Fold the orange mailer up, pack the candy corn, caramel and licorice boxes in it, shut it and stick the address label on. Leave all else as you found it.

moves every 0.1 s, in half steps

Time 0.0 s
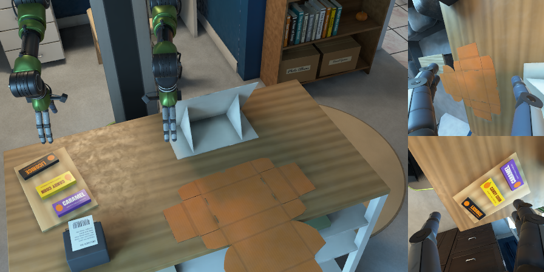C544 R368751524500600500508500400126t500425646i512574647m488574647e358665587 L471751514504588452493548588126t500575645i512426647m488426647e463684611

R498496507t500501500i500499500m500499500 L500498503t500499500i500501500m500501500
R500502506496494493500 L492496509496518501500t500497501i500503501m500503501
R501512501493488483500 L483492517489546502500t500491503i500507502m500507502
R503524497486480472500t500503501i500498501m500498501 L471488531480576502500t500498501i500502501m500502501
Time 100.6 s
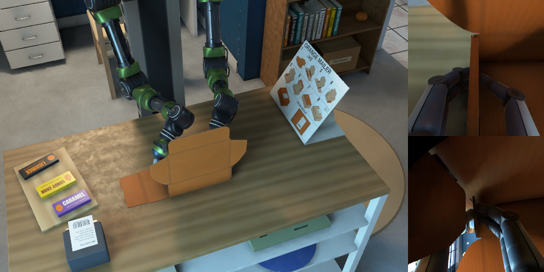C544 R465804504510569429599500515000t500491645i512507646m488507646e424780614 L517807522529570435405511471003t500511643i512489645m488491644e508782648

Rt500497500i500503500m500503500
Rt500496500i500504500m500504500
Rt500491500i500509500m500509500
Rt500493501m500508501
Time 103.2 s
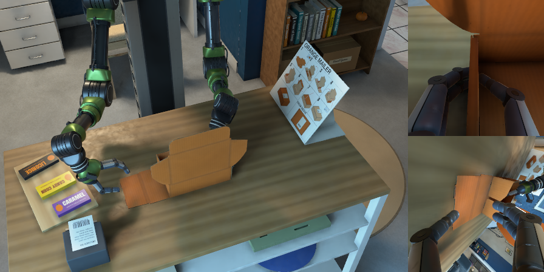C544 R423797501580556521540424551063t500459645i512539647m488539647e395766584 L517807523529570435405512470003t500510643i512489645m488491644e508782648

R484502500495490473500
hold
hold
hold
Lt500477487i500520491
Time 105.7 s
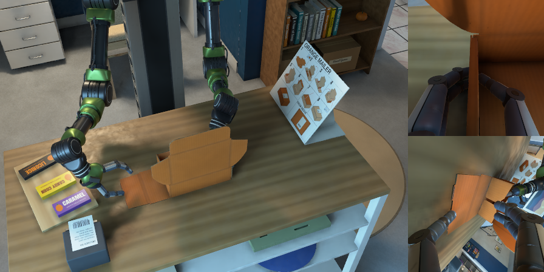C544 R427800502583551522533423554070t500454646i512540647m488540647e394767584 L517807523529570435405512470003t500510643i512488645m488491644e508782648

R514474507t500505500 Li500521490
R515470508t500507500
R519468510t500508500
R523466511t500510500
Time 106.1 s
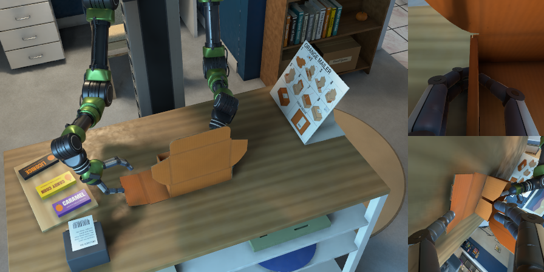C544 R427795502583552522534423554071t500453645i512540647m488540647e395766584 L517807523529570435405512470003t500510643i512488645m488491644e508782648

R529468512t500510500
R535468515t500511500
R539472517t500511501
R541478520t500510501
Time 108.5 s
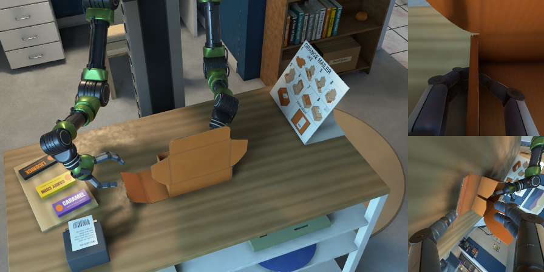C544 R420789502584549523532421552066t500457646i512540647m488540647e391764582 L517807523529570435405512470003t500510643i512489645m488491644e508782648

R493518468539564487500t500501499
R502518466549580483500
R505518463556588482500
R507518462559590482500 Lt500478488i500522489
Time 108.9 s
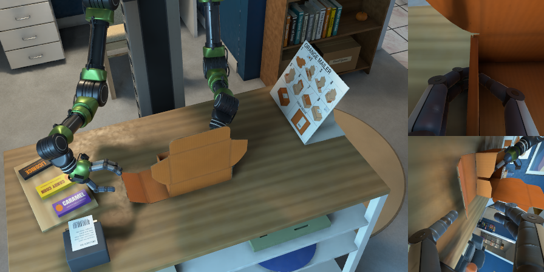C544 R420792495592539497539409514065t500458645i512540647m488540647e389766584 L517807523529570435405512470003t500510643i512489645m488491644e508782648

R508516461560592484500
R510516459562592485500
R510516459563592487500
R510514459563590490500
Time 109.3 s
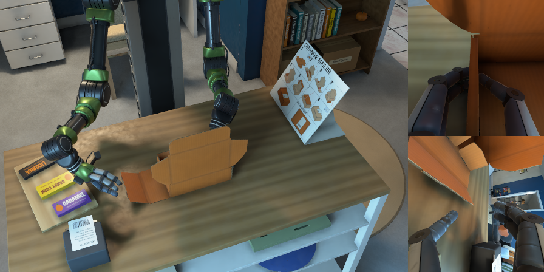C544 R421795487584538462524410463065t500458645i512540647m488540647e391768587 L517807523529570435405512470003t500510643i512489645m488491644e508782648

R509512462560584492500
R508512466556576494500
R507508475541556495500
R504504486524532497500
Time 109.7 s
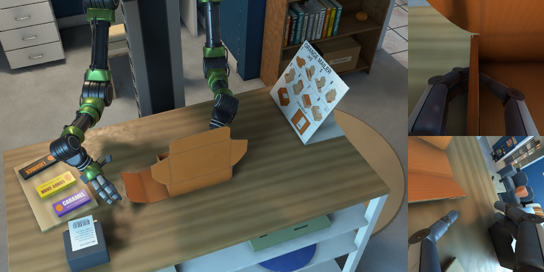C544 R422797481564551443496427431065t500458645i512540647m488540647e394768586 L517807523529570435405512470003t500510643i512489645m488491644e508782648

hold
R500500500503504500500
hold
hold
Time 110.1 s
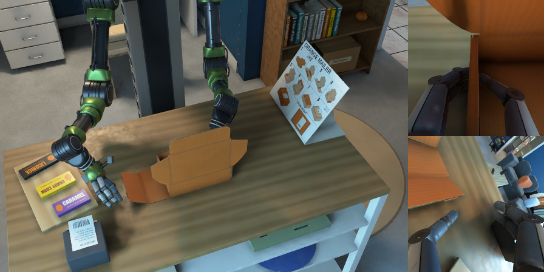C544 R422798480561553441492431428065t500458645i512540647m488540647e394767585 L517807523529570435405512470003t500510643i512489645m488491644e508782648

R511510506
R522520513
R536520519
R541508520500502500500
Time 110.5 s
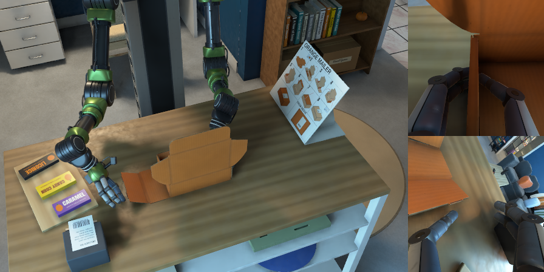C544 R425800482561553441492431428065t500458645i512540647m488540647e396769587 L517807523529570435405512470003t500510643i512489645m488491644e508782648

R543494518504504499500
R540482515510508494500
R531474510524516482500
R522472507539526466500
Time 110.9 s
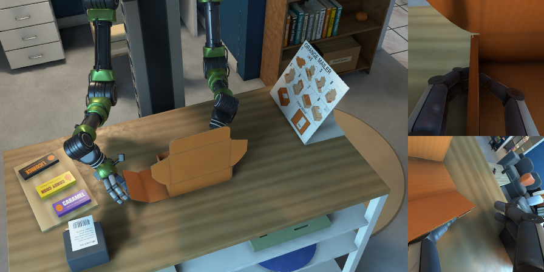C544 R431799484560555442486435425065t500458645i512540647m488540647e398770589 L517807523529570435405512470003t500510643i512489645m488491644e508782648

R514470507560536441500t500500501
R511470509574544424500
R517470517581550420500
R527468524581554428500
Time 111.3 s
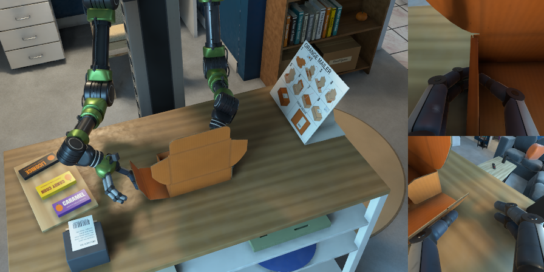C544 R434794485567552447450479416065t500458646i512540647m488541647e395768586 L517807523529570435405512470003t500510643i512489645m488491644e508782648

R540464534576554447500
R549464540570552462500
R560462546563548474500
R569466548552544481500t500498499
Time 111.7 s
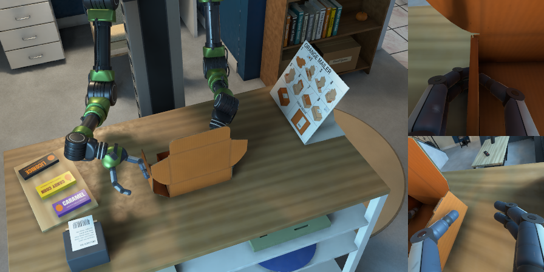C544 R441788491565557449427527438064t500459646i512540647m488541647e397774594 L517807523529570435405512470003t500510643i512489645m488491644e508782648

R578468549539536490500
R581474546528528499500
R582484542518520503500t500497500
R577496539511516504500
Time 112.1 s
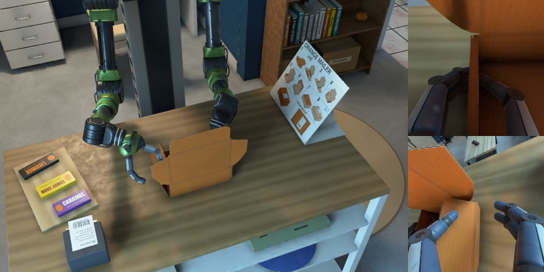C544 R454784499557565450418540459065t500458645i512540647m488541647e403778602 L517807523529570435405512470003t500510643i512489645m488491644e508782648

R555502529506510500500
hold
hold
hold
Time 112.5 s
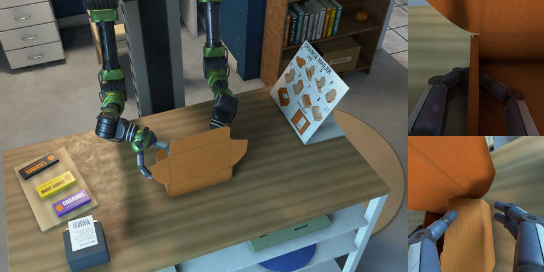C544 R461784502554567449416541464066t500457645i512540647m488541647e405780606 L517807523529570435405512470003t500510643i512489645m488491644e508782648

hold
hold
R500500500
hold
R499500499t500500501
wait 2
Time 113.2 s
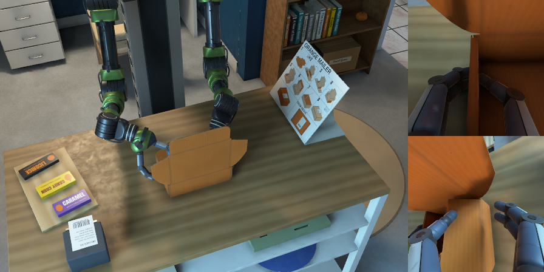C544 R461784502555567449416541464067t500457646i512540647m488541647e405780605 L517807523529570435405512470003t500510643i512489645m488491644e508782648

Rt500501500
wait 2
R510516505497506503500t500500499i500502500m500502500
R518534505494510502500t500504500i500497500m500497500
R524544509t500504500m500496500
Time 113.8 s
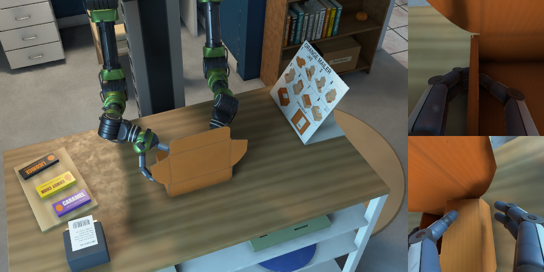C544 R463787502552566446415540466064t500459646i512540647m488540647e405781607 L517807523529570435405512470003t500510643i512489645m488491644e508782648

R521544508t500512499i500490499m500490499
R517538507499502501500t500522495i500482497m500482497
R510534505t500526493i500480496m500480496
R505530503500502500500t500527491i500478495m500478495
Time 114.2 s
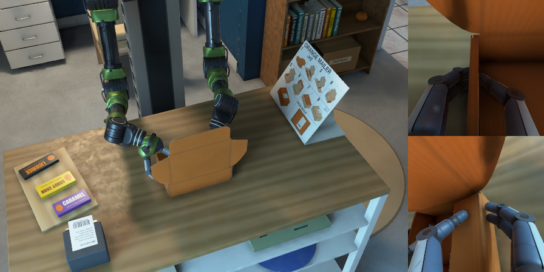C544 R465793503551566445414539467025t500480641i512521644m488524644e406782611 L517807523529570435405512470003t500510643i512489645m488491644e508782648

R500526503501500499500m500483496
R504528504500500506500t500510498m500486497
R509530508498500515500t500505500i500495500m500490499
R512532508494500524500t500501500i500500501m500498500 Li500523488
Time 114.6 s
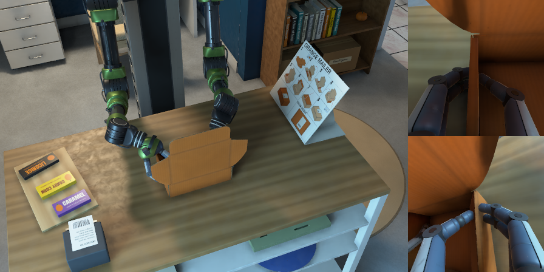C544 R464796503548567443412534467011t500488640i512513642m488519644e406782611 L517807523529570435405512470003t500510643i512489645m488491644e508782648

R514536509493498528500t500499499i500501500m500502500
R511536506491498529500m500501500
R507532505491498529500t500493505i500503503m500502502
R501528501491500526500t500504502i500493500m500492500
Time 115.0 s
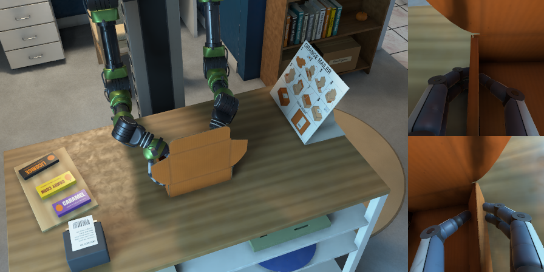C544 R465801503536571439408517465022t500482642i512520645m488523645e408783613 L517807523529570435405512470003t500510643i512489645m488491644e508782648

R497526500493500522500t500517495i500483495m500483496
R493522498t500524488i500479491m500481493
R493526498496500511500t500517492i500485495m500488496
R500526503494500521500t500503499i500497500m500499500
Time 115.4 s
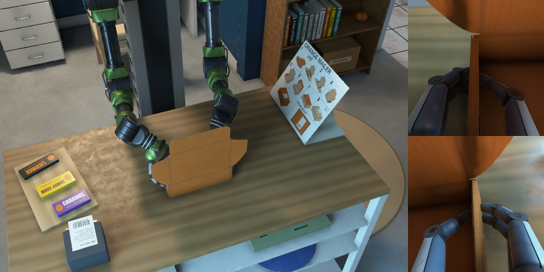C544 R464803503530571436407507464010t500487641i512514643m488516643e409783613 L517807523529570435405512470003t500511643i512489645m488491644e508782648

R508526506489500533500t500496503i500504503m500503503
R509522508492500531500t500506499i500495499m500495500
R507510505495500518500t500518492i500483494m500485495
Rt500522488i500478490m500481492
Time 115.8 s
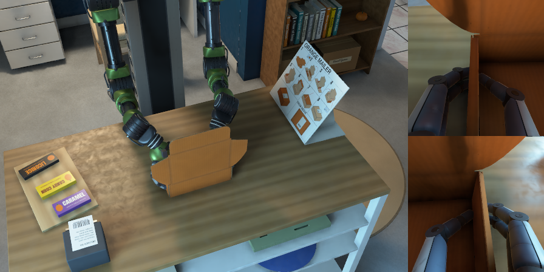C544 R465806503519572433407492465010t500490642i512517645m488516645e410783614 L517807523529570435405512470003t500510643i512489645m488491644e508782648

Rt500520490i500476490m500480492
R504500504m500481492
hold
hold
R501498504507498486500
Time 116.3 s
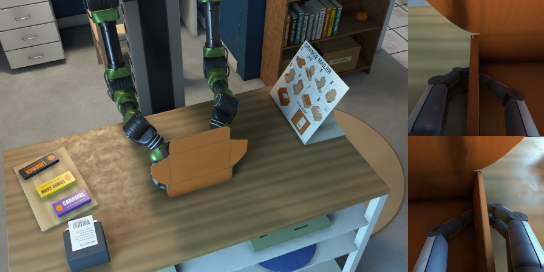C544 R465806503518572433407491465007t500491641i512516645m488515644e410783614 L517807523529570435405512470003t500510643i512489645m488491644e508782648

R497498503512498471500
R493498501515498460500
R489496499516498454500
R487498498516498451500
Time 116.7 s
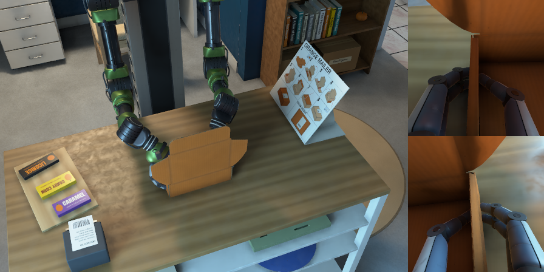C544 R464806503530572438407510466007t500490642i512513644m488515644e408783613 L517807523529570435405512470003t500511643i512489645m488491644e508782648

R489496499514498456500
R494496500504498483500t500519489i500484493
R501498501492498515500
R504500502484500536500t500521488i500487494m500483494
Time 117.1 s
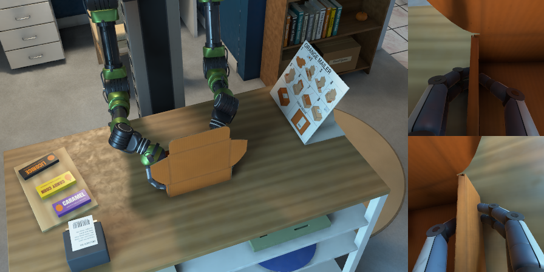C544 R463806503540570441409522465005t500489643i512510643m488513643e407783613 L517807523529570435405512470003t500511643i512489645m488491644e508782648

R505500503483500541500
R503500503488500529500
R503500503495500515500t500521489i500483493m500484494
hold
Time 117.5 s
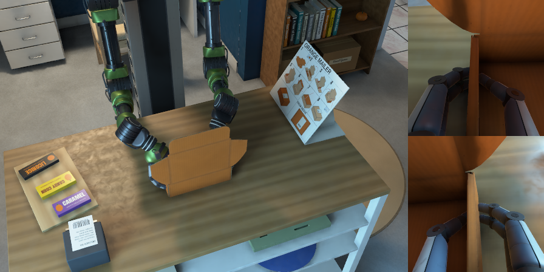C544 R463806503528572436407503463003t500490642i512510644m488511644e409783613 L517807523529570435405512470003t500511643i512489645m488491644e508782648

hold
hold
R504500502492502509500t500519490i500484493m500487494
R504502502488502516500t500514494i500489496m500491497
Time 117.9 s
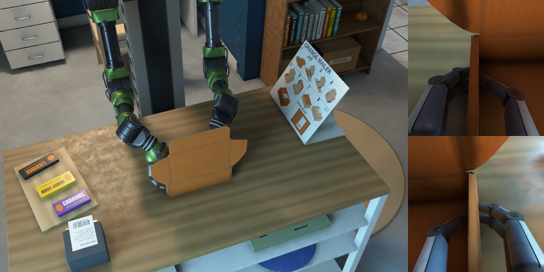C544 R463806503526572436407500463003t500490642i512511644m488510644e409783613 L517807523529570435405512470003t500511643i512489645m488491644e508782648

R505506503482502519500t500510496i500492497m500495498
R505512503478504517500t500508497i500494498m500497499
R505520503477504513500t500507498i500495498m500499500 L499510501
R505526503477504507500t500506498i500496498m500501500
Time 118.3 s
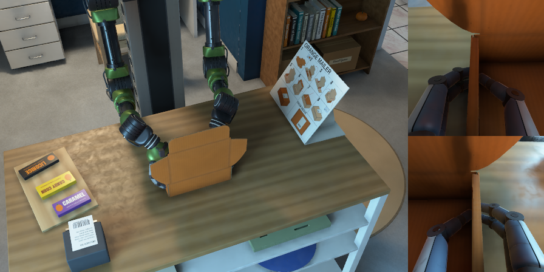C544 R463806503521569431408490462006t500488644i512511645m488510644e409783615 L517806523529570434405512470003t500511643i512489645m488491644e508782648

R505532503478504506500t500505498i500497499m500499500
R504536504480504502500i500498499m500501500
R505538506t500505498
R505538506482506500500i500497499m500499500
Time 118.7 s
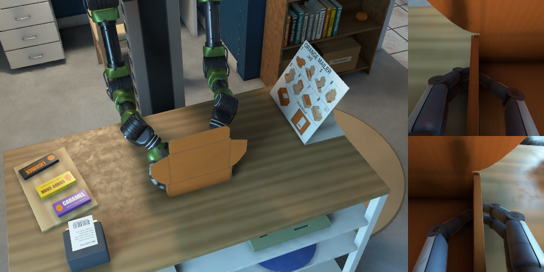C544 R463806502520568430409487461007t500488644i512512645m488511644e410783615 L517807523529570435405511470003t500511643i512489645m488491644e508782648

Rm500499500
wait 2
Ri500497500
R504534504483504496500t500506498i500496500m500499500 Lt500480490i500521489m500512495
R503524503490502498500t500511495i500492497m500495498 Lt500483492i500519490m500510496
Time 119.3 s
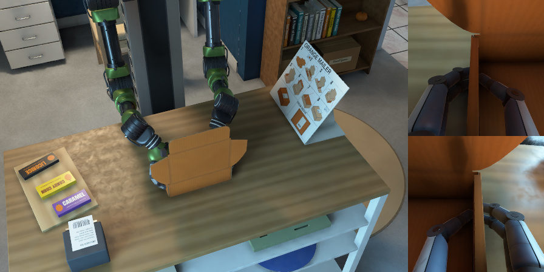C544 R463806503520569430409487461006t500488644i512512645m488510644e410783615 L517807523529570435405511470003t500511643i512489645m488491644e508782648

R500514500497500500500t500509496i500493497 Lt500488495i500514494m500507498
R500510500497500500500t500503499i500498499m500499499 Lt500496498i500505498m500502499
Rt500498500i500501500m500501500 Lt500500499i500499500m500499500
Rt500497500i500502500m500503500 Lt500501500i500498500m500498500
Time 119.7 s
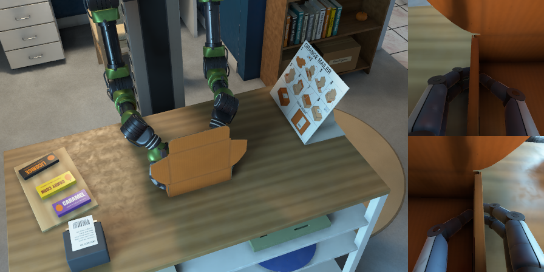C544 R463807503520570432409487460007t500488644i512513645m488511644e410783614 L517807523529570435405512470006t500512644i512488645m488490644e508782648

Rt500496500i500503500m500504500 Lt500502500i500497500m500497500
Rt500496500i500504500m500504500 Lt500503500i500497500m500497500
Rt500496501m500504501
Rt500496501i500503501m500504502 Lt500502500i500498500m500498500
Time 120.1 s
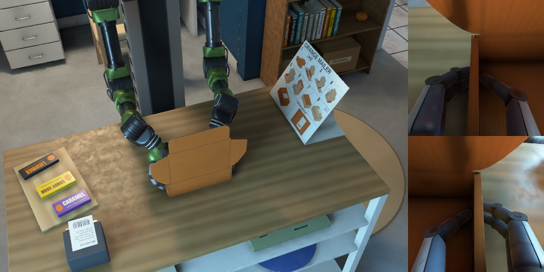C544 R463806502520570431409487461016t500483644i512517645m488515644e410783614 L517807523529570435405512470012t500515644i512485645m488487644e508782648

Rt500497501i500503501m500504502 Lt500503501i500497501m500496501
Rm500503501 Lt500504501i500497501m500495501
Rt500498501m500502501 Lt500504501i500497501m500495502
Lt500503501
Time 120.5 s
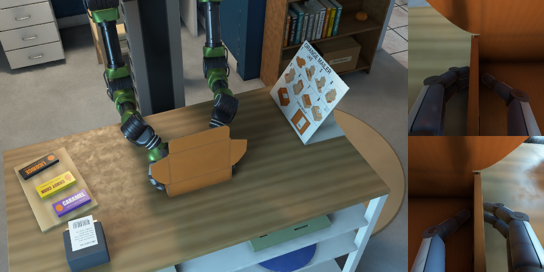C544 R463806502520570431409487461022t500480645i512519646m488519646e410783614 L517807523529570435405512470020t500519645i512482646m488483645e508782648

Rm500501500 Lm500498501
hold
Lm500499500
R501492501t500499500i500502500m500502500 L499492501t500502500i500498500m500498500
R501462501 L499462501
R500426500t500497500i500503500m500503500 L497426500t500502500i500497500m500497500
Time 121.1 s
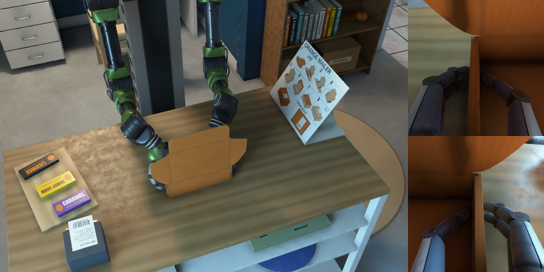C544 R463805502520570431409487461025t500478646i512521646m488521646e410783614 L517805523529570435405512470025t500522645i512480646m488480646e508782648

R500394503t500498500 L499394501
R478388506500502500500t500496500i500503500m500503500 L504398507494504500500t500501500
R444402506503504500500 L513426515489512502500
R403426505507510499500t500496500i500505500m500505500 L523458520483520505500
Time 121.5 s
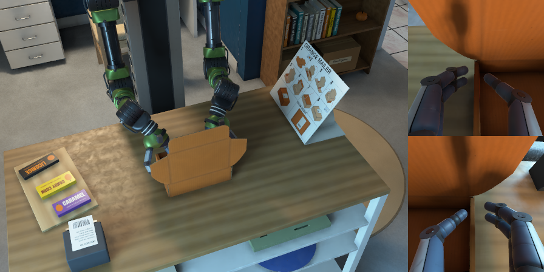C544 R460788503519569431409487462032t500475646i512523646m488523646e410782611 L517789523528567432405511472028t500523645i512478646m488478646e508781646

R374444505511518498500t500497500m500504500 L531474523478526506500
R355464505519528497500t500495500i500505500m500505500 L535480522476530506500t500501500i500499500
R345482506526538496500 L541482520474532507500
R341500507532546493500t500495500i500505500m500505500 L544484517474532507500
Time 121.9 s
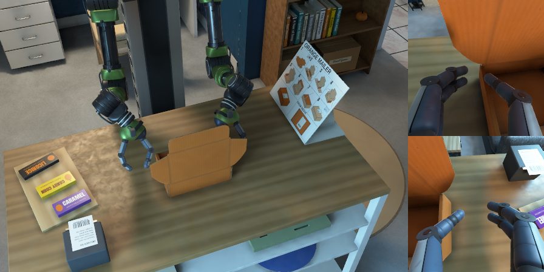C544 R437781503511575435404492474042t500470646i512529646m488529647e404781609 L523785526514558420401505487030t500524645i512477646m488477646e512783651

R341514504533550492500 L547486514473532508500
R341524504535554491500t500495500i500505500m500505500 L546484510471534507500m500499500
R341530502539560490500m500504500 L546482504470536508500
R341530502542566487500t500495500i500505500m500506500 L545480500470538508500
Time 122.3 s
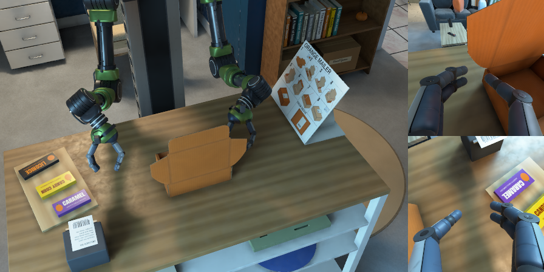C544 R410784504498587451400500503052t500465646i512534646m488534647e397780606 L530782528494545411400500506030t500524645i512477646m488477646e517783652

R341528499545576484500m500504500 L544478496470538508500
R343524497547582480500t500495500i500506500m500505500 L542474493470538508500
R344518496547588477500 L538470488470536508500
R352512495543588476500t500493500i500507500m500507500 L531470486473532508500i500499500
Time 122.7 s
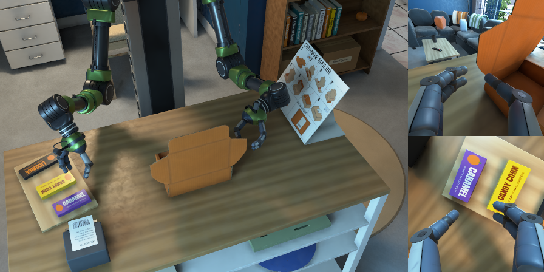C544 R383789504493597479412504548062t500460646i512539646m488539647e389776599 L537778526472528408404499528030t500524645i512477646m488477647e526779646

R367504495538580477500 L525470486477528507500
R401498497529562482500 L518476490483520505500
R443496499
R477496501506516498500 L503494500496506501500
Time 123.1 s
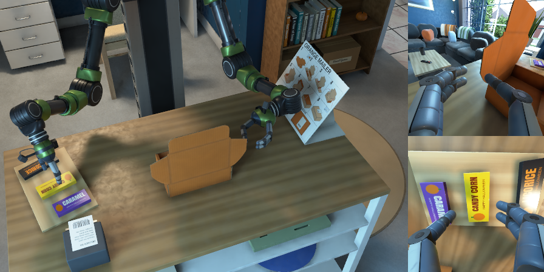C544 R364790503500600500438501578072t500454646i512544646m488544647e380770592 L540774524460516410409500541031t500524645i512476646m488476647e532774639

hold
hold
hold
hold
